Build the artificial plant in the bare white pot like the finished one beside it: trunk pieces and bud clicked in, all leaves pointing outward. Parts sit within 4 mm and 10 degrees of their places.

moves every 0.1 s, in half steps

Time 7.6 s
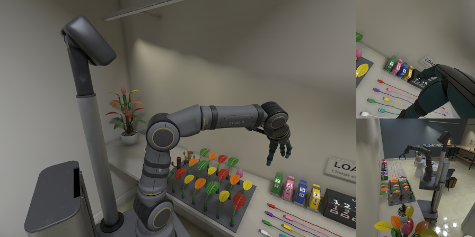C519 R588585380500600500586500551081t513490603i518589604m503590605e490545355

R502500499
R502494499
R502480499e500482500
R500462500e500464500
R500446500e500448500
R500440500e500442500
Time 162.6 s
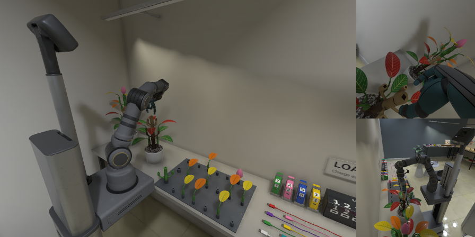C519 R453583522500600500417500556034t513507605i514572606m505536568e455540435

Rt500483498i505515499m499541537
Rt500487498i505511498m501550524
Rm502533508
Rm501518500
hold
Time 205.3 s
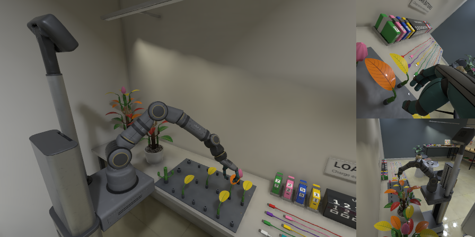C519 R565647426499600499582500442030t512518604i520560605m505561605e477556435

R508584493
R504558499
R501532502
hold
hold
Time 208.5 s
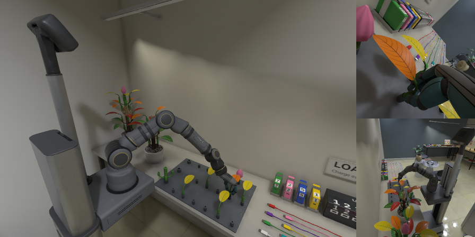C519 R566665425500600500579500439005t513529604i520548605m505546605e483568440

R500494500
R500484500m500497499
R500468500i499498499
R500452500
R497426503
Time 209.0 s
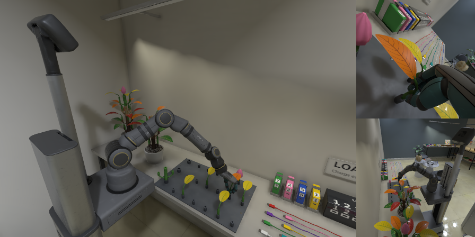C519 R566661425500600500579500439005t513530604i520548605m506546606e482565440

R491394505i500497499
R479366513
R459352523
R437350535t501505499m500497498
R418356547t501506498
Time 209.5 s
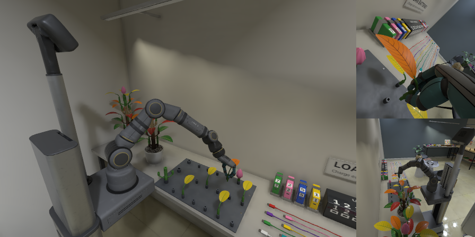C519 R561637428501600500579500439005t513530604i520548605m506546605e471550436

R401366554501496502500
R391376562501492502500
R382386566501482502500t500506499
R377394572498472501500
R376402574498460501500
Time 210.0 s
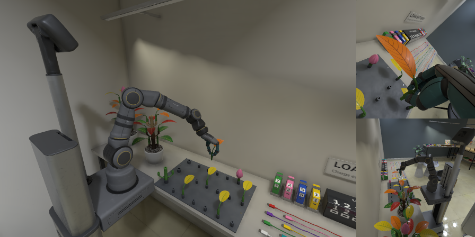C519 R540612440501600500584500446004t513530604i520548605m506546605e448536426

R375408579498452501500
R374414581499446502500
R373420586499440502500
R372424588501436502500
R372428590501432502500
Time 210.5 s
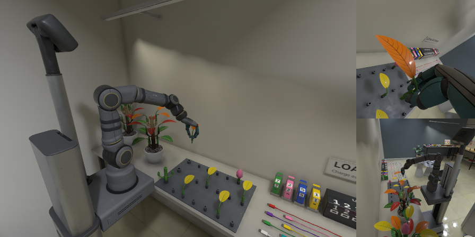C519 R515595455501600500598499479004t513530604i520548605m506546605e431533408

R372432595501428502500
R373434598500426500500
R374438602500426500500
R375442606501428502500
R377446612499428502500
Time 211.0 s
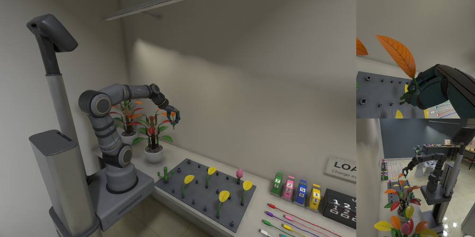C519 R490583474501600500596499527004t513530604i520548605m506546605e426535396

R377450618499430502500
R378456624501432502500
R380460630501436502500
R382468635501442502500
R386476642501448502500
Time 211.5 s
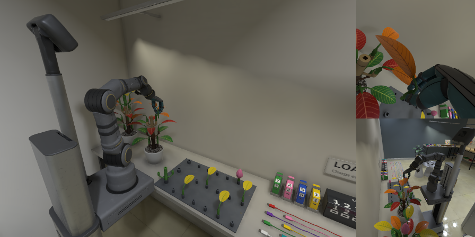C519 R466574497500600499576500565004t513530604i520548605m506546605e430533402

R393488645501460502500
R405502643502472501500
R420520630
R439538612t499506498m499497499
R460550583
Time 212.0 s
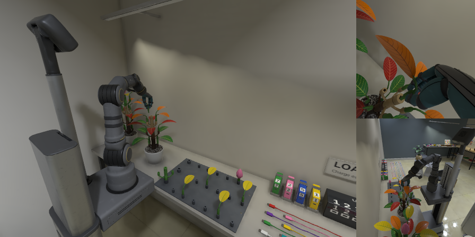C519 R448574523500600500562500578004t513530604i520548605m506546605e432533422

R479554550
R490544524
R497528509
hold
R502504501
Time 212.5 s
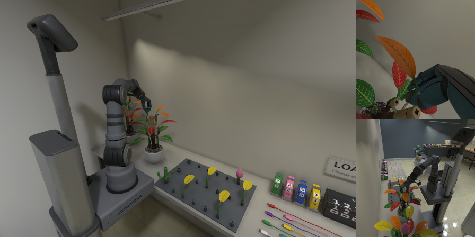C519 R444582529500600500562500579004t513531604i520548605m505546605e432534428

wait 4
R504498499
hold
hold
hold
R503504497500490500500
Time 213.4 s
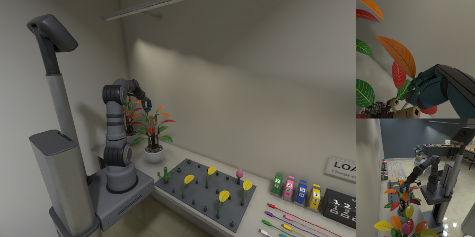C519 R445582529500600500562500579004t513531604i520548605m505546605e432534428

R501510496500482500500
R501518496500482500500
R501522498
R501524498
R502524499
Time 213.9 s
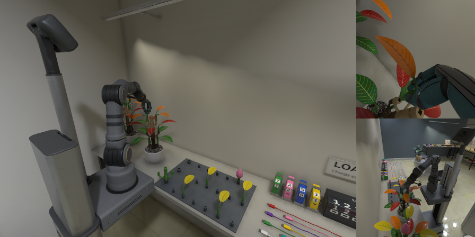C519 R444586529500600500555500584004t513531604i520548605m505546605e432534427

hold
hold
hold
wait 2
R503508497
R505516496
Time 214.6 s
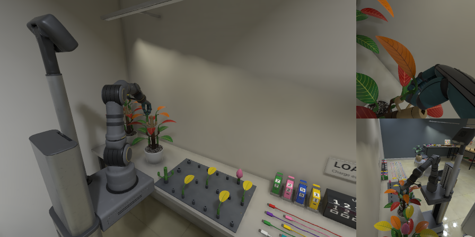C519 R444588529500600500555500584004t513531604i520548605m505546605e432534427

R505520494
R505520496
R503514497
hold
hold
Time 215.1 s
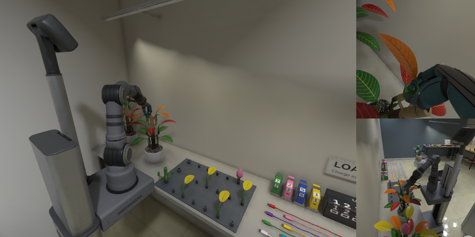C519 R445591528500600500555500584004t513531604i520548605m505547605e432534427

hold
Rt499504499i500498500m500498500
Rt500501500i500499500m500499500
Rt500499500i500501500m500501500
Rt500499500
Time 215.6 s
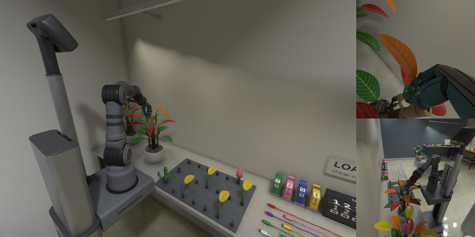C519 R445591528500600500555500584006t513529604i521548605m505547606e432534427

Rt500498500i500502500m500502500
Rt500498500i500503500m500503500
Rt500494500i500506500m500508500
Rt500490500i500511500m500512500
Ri500509500
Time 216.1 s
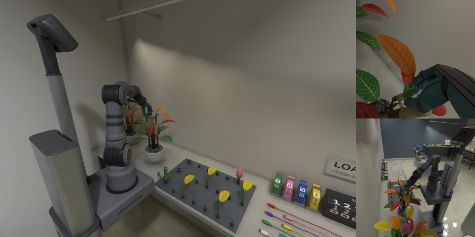C519 R445591528500600500555500584022t512522605i521557605m505557606e432534427

hold
hold
hold
R502496499
R502480499
R504458499
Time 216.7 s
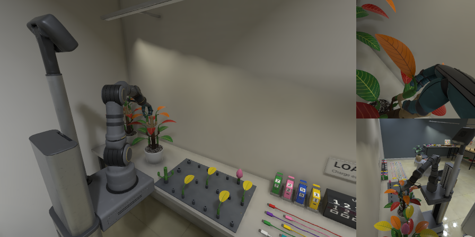C519 R445591528500600500555500584030t512518604i521561605m505561606e432534427

R514436492
R526422484
R540424473
R549436467
R548452471
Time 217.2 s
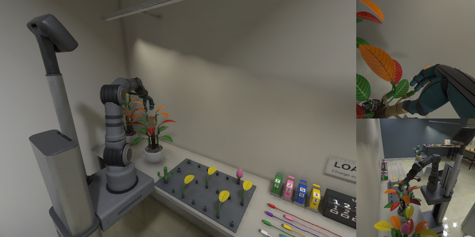C519 R450578525500600500555500584030t512518604i521561605m505561606e432533423

R539466478
R526480488
hold
R506496498
hold
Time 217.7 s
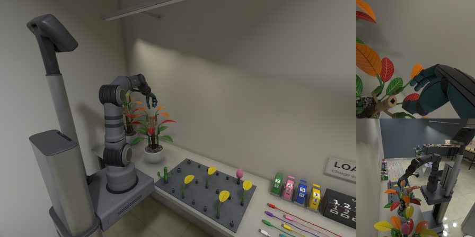C519 R454573522500600500555500584030t512518604i521561605m505561606e433533421

hold
hold
B500503500
B498514500
B496529500
B495544500
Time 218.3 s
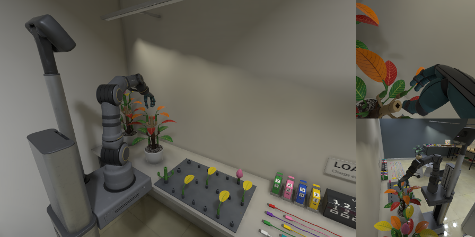C519 R449573526500600500555500584030t512518604i521561605m505561606e428533424

B494554500
B493560500
B493560500
B493557500
B494548500
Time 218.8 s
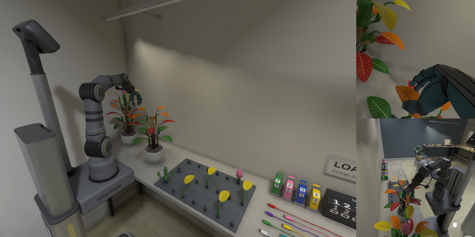C519 R422573542500600500555500584030t512518604i521561605m505561606e403533439

B496536500
B498521500
hold
hold
hold
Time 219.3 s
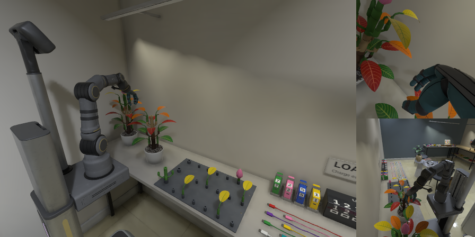C519 R417573545500600500555500584030t512518604i521561605m505561606e394533444

hold
hold
hold
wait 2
Rt500497501i499504501m500497498
Rt500489502i497513502m499486490
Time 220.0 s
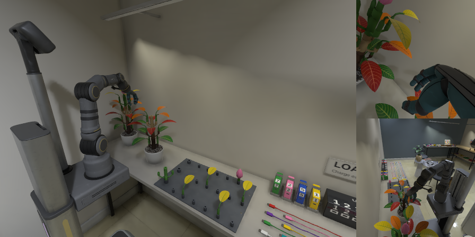C519 R416573546500600500555500584032t512517605i520563606m505559605e394533444

Rt500480501i496522501m499477474
Rt500476498i495523498m500481465
Rt501481497i495515496m501490469
Rm501498482
hold
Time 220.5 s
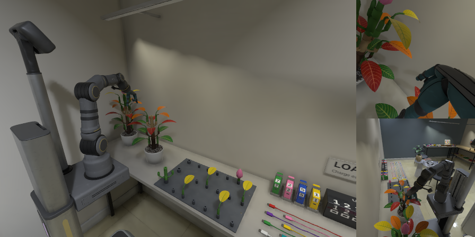C519 R416573546500600500555500584058t513490604i514585605m505537564e394533444

Rm500500497
Rt499502500i499498500
R513492500500498500500t499507501i499493500
R527484500500496500500t500513501i500489500
R564482491500488500500t500515501i500492499
R601488480500476500500t500512500i500492499
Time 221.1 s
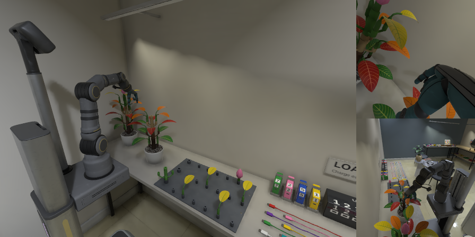C519 R419572546500600500553500585042t513501605i513574606m505537563e395533445

R625496459500462500500t500503500i500499500
R634506437500452500500t500507500i500493500m500500498
R625512415502444499500t500504500i500497500m501500500
R614518399502438499500t500503500i500496500m500500499
R600522387502432499500t500499500i500501500m500500501
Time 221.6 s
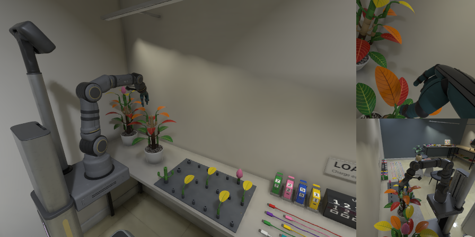C519 R443573534499600500525500597030t513510605i513568605m506537562e397533443

R589526378502428499500t500500499i500501500
R579532372502424499500t500501500
R571536368502422499500t500501500
R564542364500422500500
R559546361499422498500
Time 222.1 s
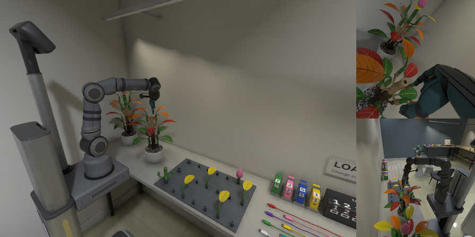C519 R459579509499600500475500597030t513510604i513569605m505537562e402533444

R556554358499424498500
R553560357500426500500
R551572357498430501500
R548584360498436501500
R546600367498448501500
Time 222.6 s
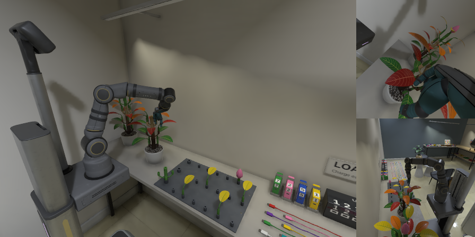C519 R470592482500600501433499574030t513510604i513569605m505537562e414537449

R545614376498460501500
R539628392
R534642411498486501500
R525652436e565544516
R517656458e563548521
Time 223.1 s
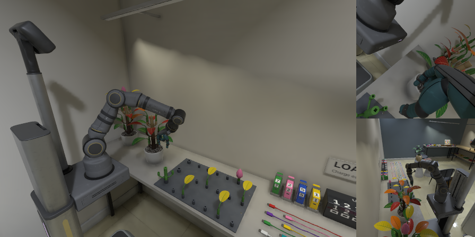C519 R478617461499600501421499561030t513510604i513569605m505537562e428544452

R510646478
R503628491
R501604498
R500580500
R500552500
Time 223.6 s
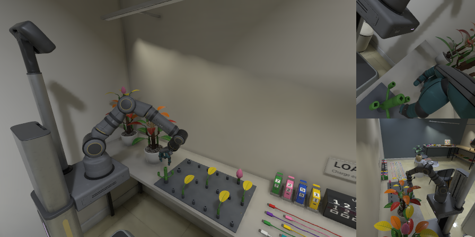C519 R479641458499600500421499561030t513510604i513569605m505537562e437553455

hold
hold
hold
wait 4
R498498501
hold
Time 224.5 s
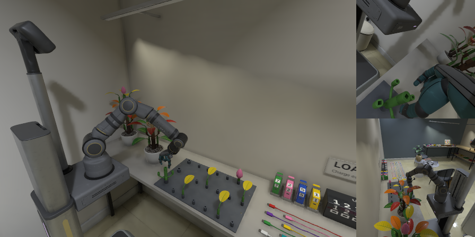C519 R479645458499600500421500561030t513510604i513569605m505537562e439554455

hold
hold
R501510502t500502500i500498500
R501520502500502500500t500505500i500495500
R502530501
R502534499t500505500i500495500
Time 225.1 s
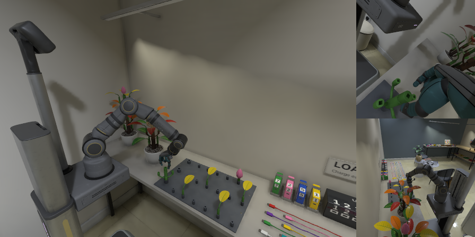C519 R479647458499600500421500561025t513513605i513565605m505537562e439555455

R502532499t500504500i500495500
R500528500t500504500i500495500
Rt500504500i500495500
Rt500504500i500495500
Rt500504500i500495500
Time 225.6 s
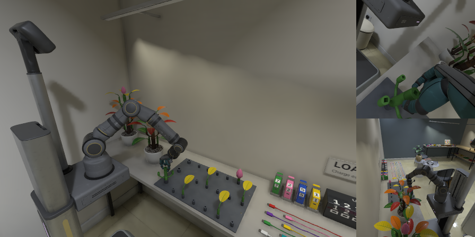C519 R479652458499600500421499561016t513519605i513558605m505537562e441557456

Rt500504500i500495500
Rt500505500i500495500
Rt500505500i500495500
Rt499505500i500494500
Rt499500500i500497500
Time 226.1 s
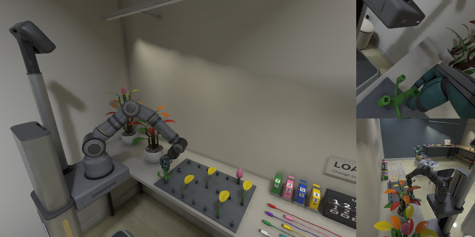C519 R479652458500600500421500561008t513524605i513552606m505537562e441557456

Rt500506498i501493498m500500499
Rt501513496i502488495m500500497
R500494500t502518494i503485493
R500484500m500500497
R500472500t502518494i503485494m500500497
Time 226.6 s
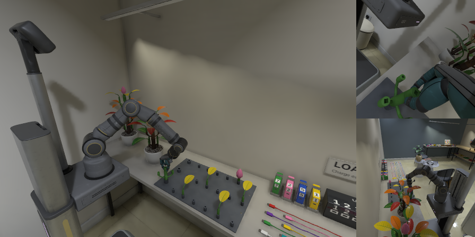C519 R479651458500600500421500561006t513525604i514550605m505537560e441557456

R500460500500502500500t502517495
R501438502500506500500m500500497e472472498
R499408502500514500500e458456494
R496378507500526500500e442444486
R493354512500536500500i501484494m500500498e427434478
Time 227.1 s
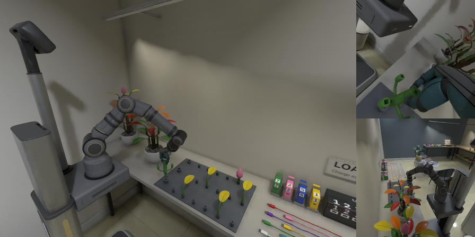C519 R479638459500600500425500566005t513526604i515551605m505537556e435550454

R489344518500544500500
R485340525500550500500
R479344533501556502500t503516494m500501498
R472348540501560502500
R468352547502564501500
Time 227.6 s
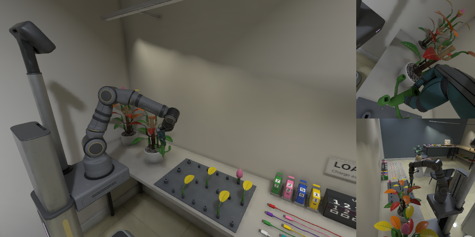C519 R476607464500600499451501587006t514526604i513551605m505538553e417537447

R464358555502566501500
R461364566502568501500
R457370573501568502500
R456378584501568502500
R455386593502566501500
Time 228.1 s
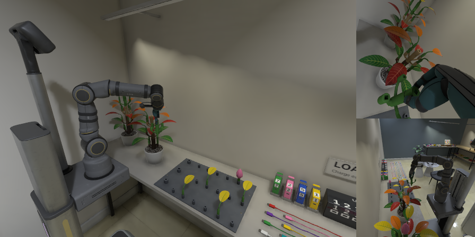C519 R468581476500600499494501600006t514526604i513551605m505538553e396532433

R453396602502564499500t500515495
R454404612502564499500
R455414622502560499500
R458426632502558501500
R461440637502552501500
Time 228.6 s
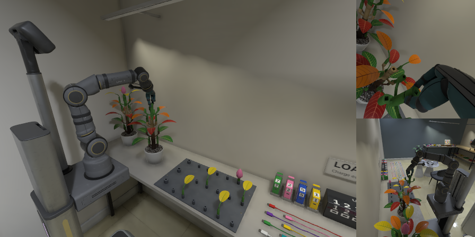C519 R458562498500600499536501593006t514526604i513551605m505538553e389533430

R468454637502546501500
R476470628502538499500
R484484613502528499500
R491498588502520499500
R496510557502512501500
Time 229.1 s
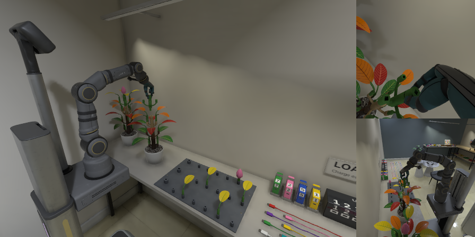C519 R453556522500600499558501582006t514526604i513551605m505538553e395532439

R499514532
R500512513
hold
hold
hold
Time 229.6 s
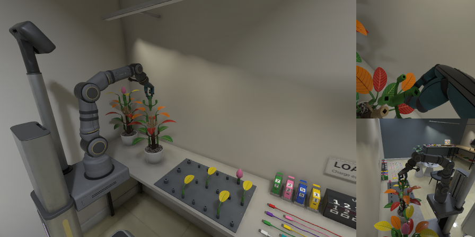C519 R452558526500600500560500580006t514526604i513551605m505538553e396533441

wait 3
R504500499
hold
hold
R504500499
hold
hold
R505518488500498500500
